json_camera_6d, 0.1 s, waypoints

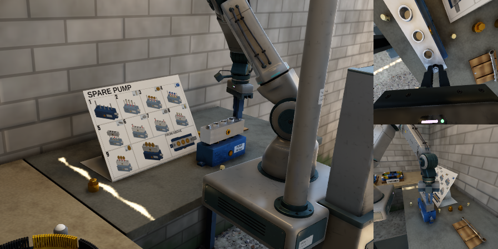R 189 -38 1454, -3 94 33, -40 -32 86, 12. Base. Camera 587, 4 -94 -33
{"arm": {"position": [0.189, -0.038, 1.454], "rotation": [-0.915, 0.106, -0.388, -0.401, -0.316, 0.860], "gripper": 0.012}, "base": [0.000, 0.000, 0.000]}

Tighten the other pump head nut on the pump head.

{"arm": {"position": [0.187, -0.040, 1.453], "rotation": [-0.845, -0.201, 0.496, 0.535, -0.269, 0.801], "gripper": 0.000}, "base": [0.000, 0.000, 0.000]}
